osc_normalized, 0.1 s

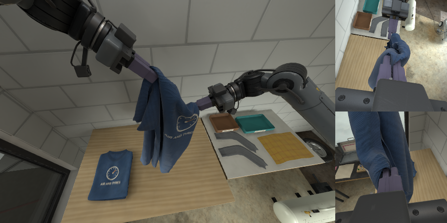R 519 -151 727, -1 92 -40, 100 1 0, 3. L 519 -8 874, 0 -71 -70, -100 1 0, 6. Base. Head -8 48. Camera 238 -11 1037, 66 -9 -74, -14 -99 0

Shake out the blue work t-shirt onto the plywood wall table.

[-0.002, 0.002, -0.003, 0.000, 0.000, 0.000, 1.00, 0.003, -0.001, 0.005, 0.000, 0.000, 0.000, 0.85, 0.000, 0.000, 0.000, 0.000, 0.000]
